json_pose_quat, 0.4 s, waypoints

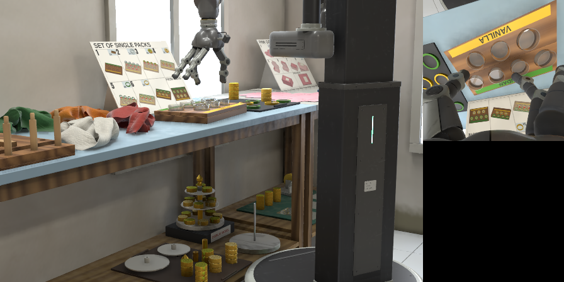R 380 271 136, 0 0 -100, -20 98 0, 91, tips 0 -64 176, 30 124 157, 0 50 178, -30 125 156. Base. Camera -1517 1248 277, 87 -45 -17, -46 -89 -1
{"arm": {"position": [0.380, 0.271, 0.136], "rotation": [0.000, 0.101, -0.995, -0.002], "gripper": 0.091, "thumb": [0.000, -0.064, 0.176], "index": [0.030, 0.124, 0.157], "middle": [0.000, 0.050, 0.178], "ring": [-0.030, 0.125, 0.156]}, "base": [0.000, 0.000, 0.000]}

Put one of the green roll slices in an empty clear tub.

{"arm": {"position": [0.429, 0.230, 0.136], "rotation": [0.003, -0.170, -0.985, 0.001], "gripper": 0.068, "thumb": [0.000, -0.049, 0.176], "index": [0.030, 0.125, 0.156], "middle": [0.000, 0.041, 0.169]}}
